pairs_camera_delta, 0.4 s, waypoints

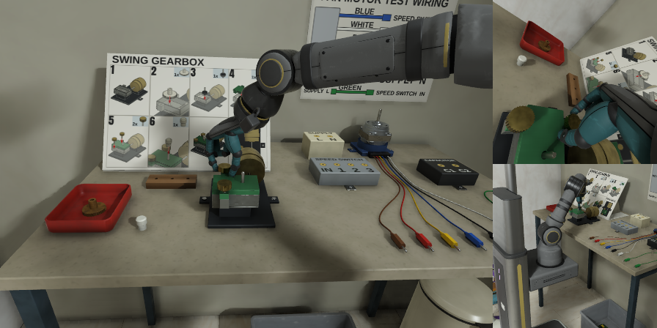R -45 9 551, -2 91 43, -84 -24 48, 17, tips 13 19 104, 12 59 105, 6 37 55. Base. Camera 1179, 4 -90 -42

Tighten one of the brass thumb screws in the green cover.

position x=+1 y=-5 z=+1 rotation rx=+1.6 ry=-52.2 rz=-23.1 grip=-1 thumb thumb_x=+0 thumb_y=+1 thumb_z=+0 index index_x=+0 index_y=+0 index_z=+0 middle middle_x=+0 middle_y=-1 middle_z=+5 | base forward=+0 left=+0 turn_left=+0.0
